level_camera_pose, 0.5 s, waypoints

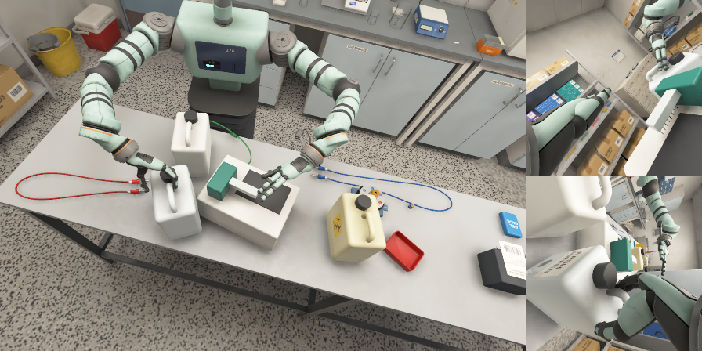R -222 665 352, 6 87 -50, 99 0 12, 58, tips 13 12 104, 20 85 102, 6 81 103. L 104 626 344, -34 89 -31, 63 46 63, 25, tips 47 -87 62, 23 -121 81, 4 -129 86. Base. Camera 853, 9 85 52, 99 -11 0
R445666338506587450599500512058t500500500i500500500m500500500 L526656336466589469563546563025t500500500i500500500m500500500 B500500500

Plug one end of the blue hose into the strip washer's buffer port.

R444666339506587450599500513045t500498500i501480502m500489502 Lt499500500m499500499
